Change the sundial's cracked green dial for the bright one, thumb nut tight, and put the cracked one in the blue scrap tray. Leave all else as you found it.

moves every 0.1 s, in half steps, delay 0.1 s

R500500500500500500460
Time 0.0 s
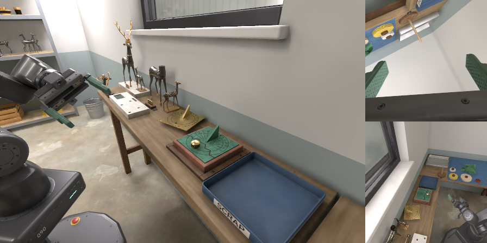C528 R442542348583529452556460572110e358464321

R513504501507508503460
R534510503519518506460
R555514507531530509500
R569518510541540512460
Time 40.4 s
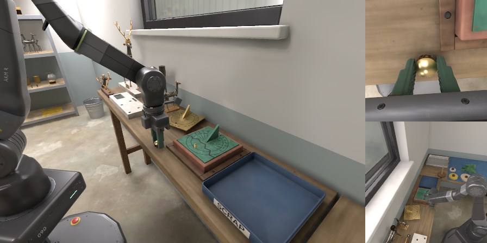C528 R475594380500600500557500418029e411470365

hold
hold
hold
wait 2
R497472500
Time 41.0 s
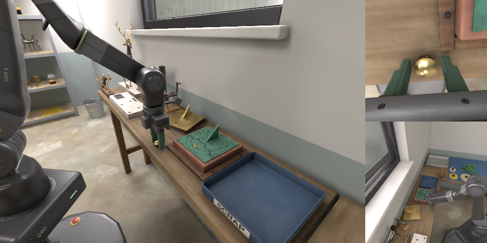C528 R475595380500600500557500418043e411471365

R502442499502500499500
R514426495504500495500
R529428492506500491500
R546446489513500481500
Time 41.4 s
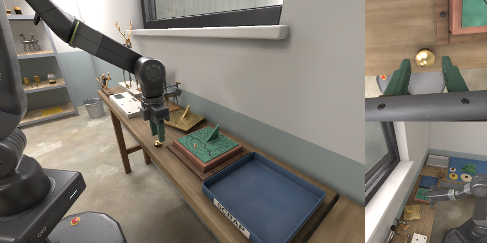C528 R476585380501600501557500418043e406468361

R561468486520500473500
R569482480521500470500
R575486481519500469500
R575488481521500468500
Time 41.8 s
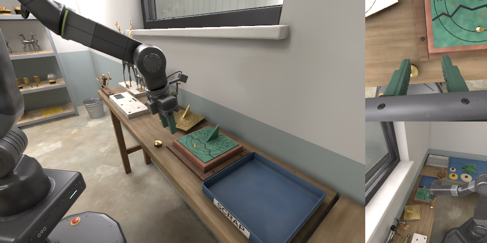C528 R489576377519597513557501418043e403466356

R575486481522500469500
R575484481522500469500
R572486480521500468500
R560486484517502473500
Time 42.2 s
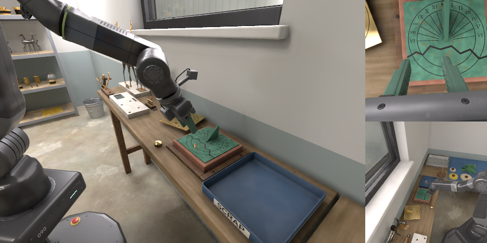C528 R506574373540587529557501418043e407467353

R544488486513502481500
R523494494506500488500
R506496498
hold
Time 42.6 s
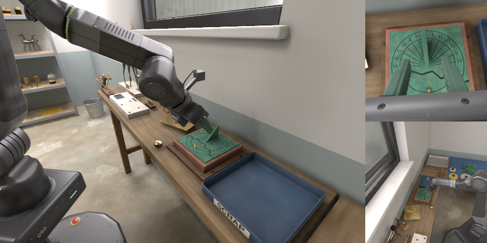C528 R516572370553577536556500417043e411469350

hold
R510520510
R524540520
R528546522
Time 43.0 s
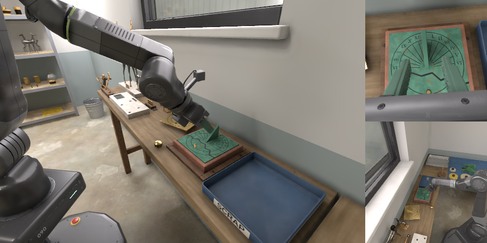C528 R517573371553576536556500417043e413469351

R526538518
R522532516
R517526513
R507514507
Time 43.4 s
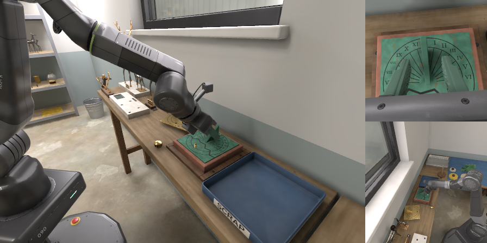C528 R523582375553577536557500417043e422474354

R501502502
hold
R497498500501500502460
R497498500501500502460
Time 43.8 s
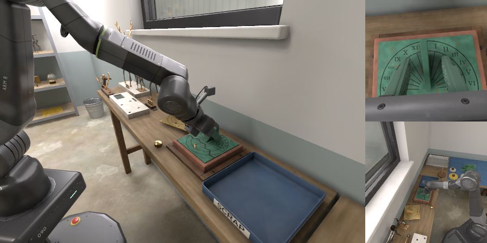C528 R524584376553577536556500417043e424475355

R499498498500500500460
R499498498500500500470
hold
hold
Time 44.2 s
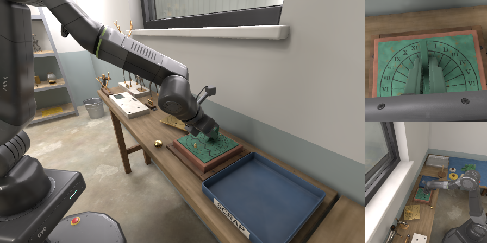C528 R524584376553577536557500418008e424475354

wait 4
R497492500
R497486500
R497474500
R499464498
R499466498
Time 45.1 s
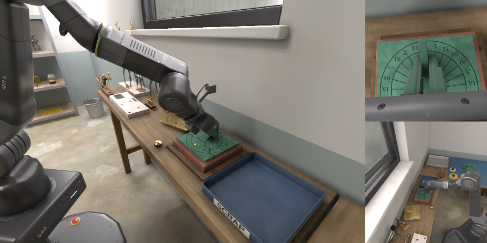C528 R524582376552577536556501417008e423475354

R498468494
R508476474
R524484451
R537492429
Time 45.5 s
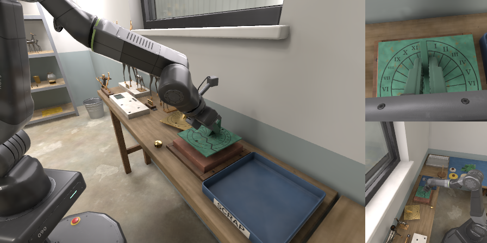C528 R526577373553577537556501417008e421473353

R545494416
R548494409
R548494406
R548494406
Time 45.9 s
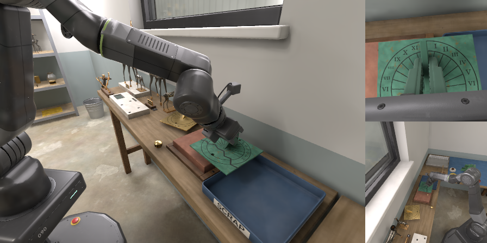C528 R537577355552577537557501418008e428477346

R548494409
R548496409499502498500
R546500413
R532514438
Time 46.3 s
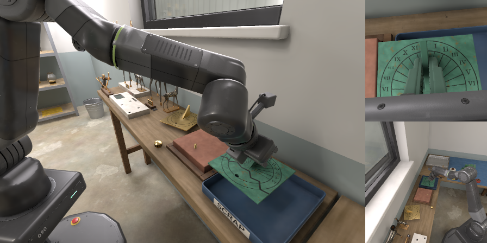C528 R548577334553577536556500417008e437483337

R515528467
R503520488
hold
hold
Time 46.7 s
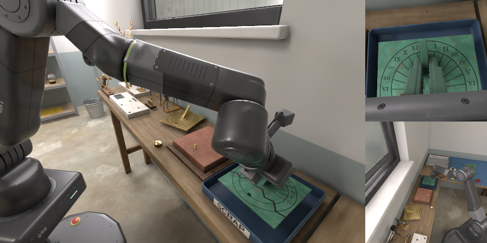C528 R552582328553576536556500417008e443489332

hold
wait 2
R498518501
R498538501498498501500
R497538500
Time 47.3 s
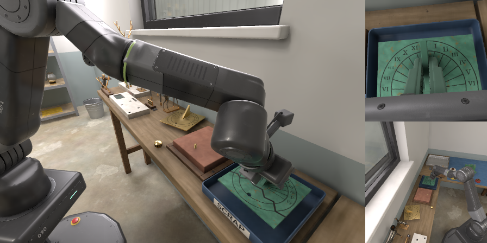C528 R551583328553576536556500417008e444490332

R497520500
R496512501
R496510501
R497504500
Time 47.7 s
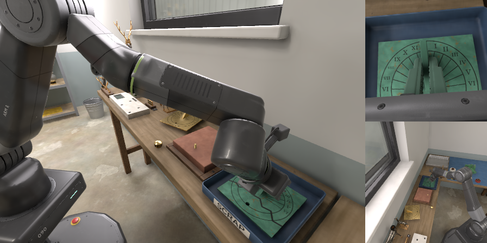C528 R552591328553577536557500418008e447492332

hold
hold
R497502500500500500535
hold
hold
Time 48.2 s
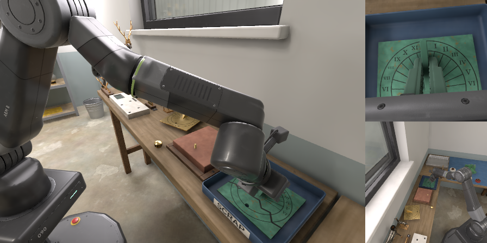C528 R552592328553577536557500418008e447493331

hold
R498498501
hold
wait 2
R491474494
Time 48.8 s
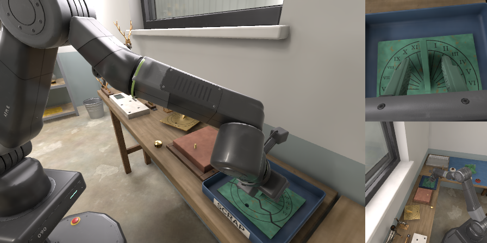C528 R551592328553577536557500418043e447493331

R482448488
R471424487
R462418495
R455434530500494500500
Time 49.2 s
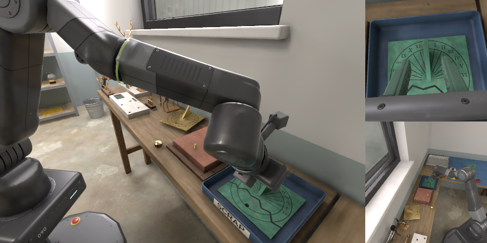C528 R547580326553577536557500418043e442488331

R450464568500490500500
R451486590500488500500
R451494597500488500500
R451498597500488500500
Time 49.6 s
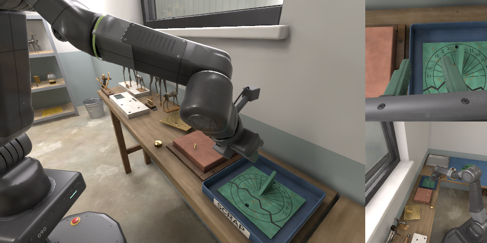C528 R537573341550577540562500422043e431479337

R451498597500488500500
R453498596501490502500
R453498596501490502500
R453498596502488499500
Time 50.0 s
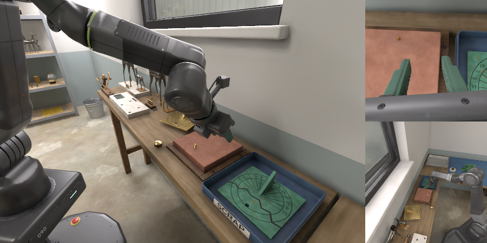C528 R527573362546577544568500427043e424474345

R451498597502488499500
R451498597500488500500
R453500596500488500500
R453500596500488500500
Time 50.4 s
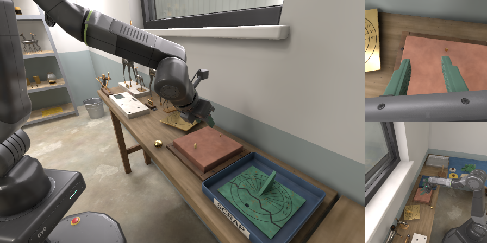C528 R517573383543577548575500433043e417471352

R452500594500490500500
R452504594500492500500
R452506594
R453508593
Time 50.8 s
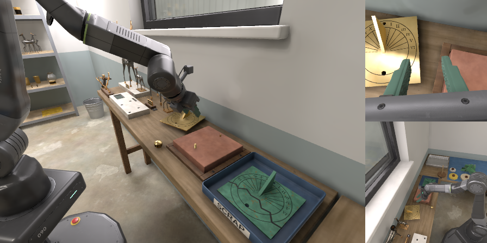C528 R507574404540577550579500438043e412470359

R456508589
R463508576
R469506557
R484504529
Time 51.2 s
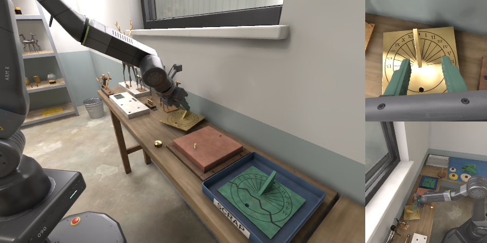C528 R498576422540577550579499438043e409470367

R494500509
R499498498
hold
hold
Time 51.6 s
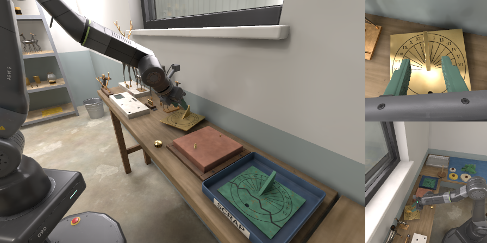C528 R497577425540577550579500438043e408470369

hold
hold
R500498497
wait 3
R507520510
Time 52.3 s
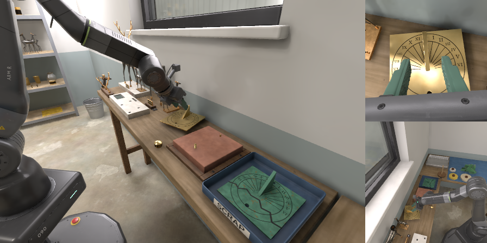C528 R497577425539577550579500439043e408470369

R517540520
R519544523
R515538521
R514532519
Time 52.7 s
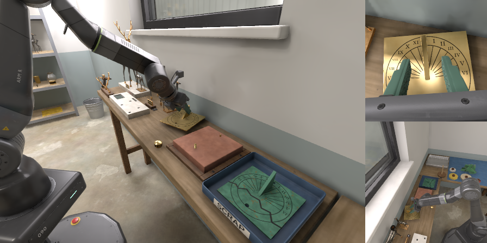C528 R501585429539577550579500439043e414474373

R514524517
R506514508
hold
R499498498
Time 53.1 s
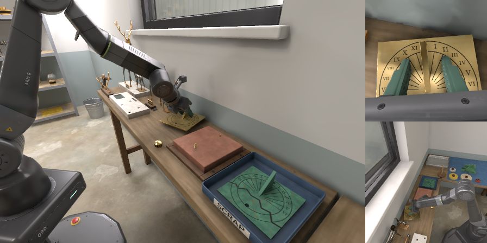C528 R503590432539577550579500439043e419478377

R499496498502500499460
R499498498502500499460
R499498498500500500460
R499498498
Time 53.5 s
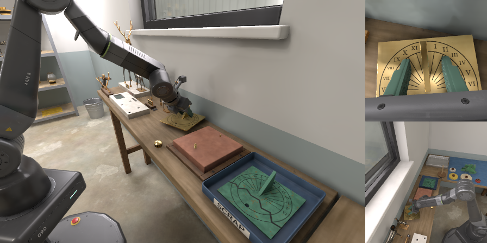C528 R503590432540576551579500439032e419478377

R499498498500500500479
hold
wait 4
R499470498
R500444493
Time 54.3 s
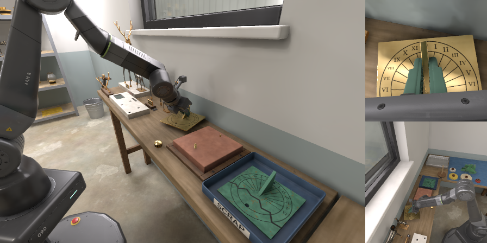C528 R503589432539577551579500439008e419478377

R509428471502504499500
R518434443500510500500
R529458417500514500500
R535482401500516500500
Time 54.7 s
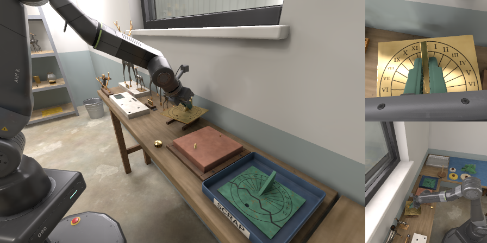C528 R506577424542577549576500435008e414473371

R538494396500516500500
R538494396500516500500
R537494397500516500500
R537494397500516500500
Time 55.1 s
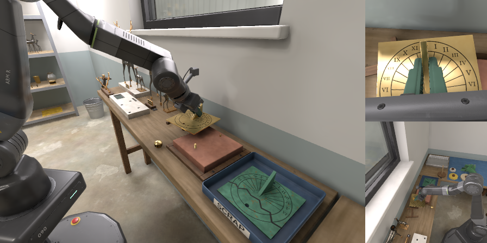C528 R515576401547577544568501426008e415472363

R537496397499516498500
R535498401499516498500
R524504424500512500500
R514510451500508500500
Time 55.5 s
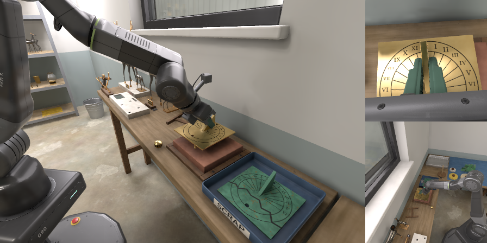C528 R523577380552576538559500419008e419473356

R505508476
hold
hold
hold
hold
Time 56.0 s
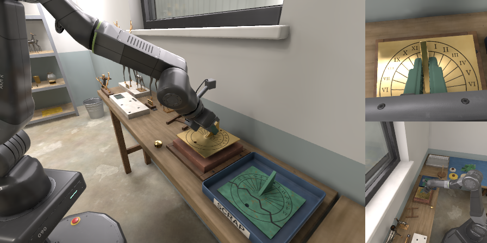C528 R525579376553576537557500418008e421474354

hold
R497494500
R497494500498500501500
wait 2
R497496500
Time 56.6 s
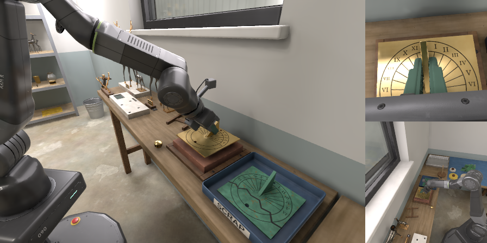C528 R525579376553577536557500418008e421474354

R497498500
R496502498
R496506498
R496506498
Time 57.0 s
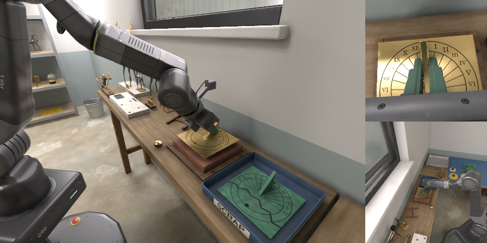C528 R525580376553577536557500418008e422474354

R496506498
R496504498
R498506497
R498504497
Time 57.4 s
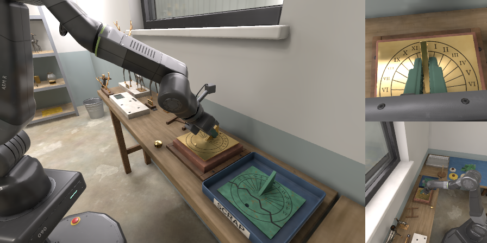C528 R525583376553577536557500418008e423475354

R496504498501500502500
hold
R497496500500500500500
hold
hold
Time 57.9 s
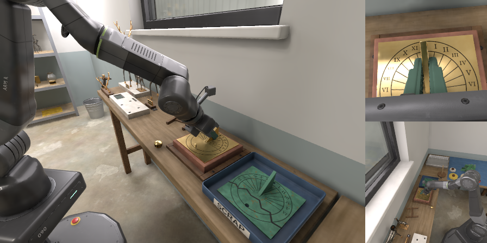C528 R525584376553577536557500418008e424475355

R499500498500500500535
hold
hold
hold
hold
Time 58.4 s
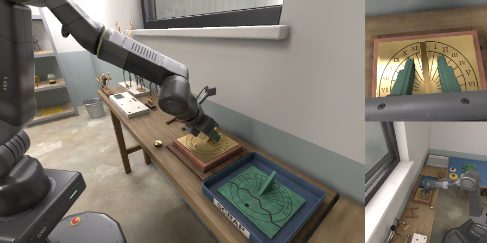C528 R525584376553577536557500418041e425475355

hold
hold
R497498500
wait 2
R483478490
R468462483
R449462485496500508500
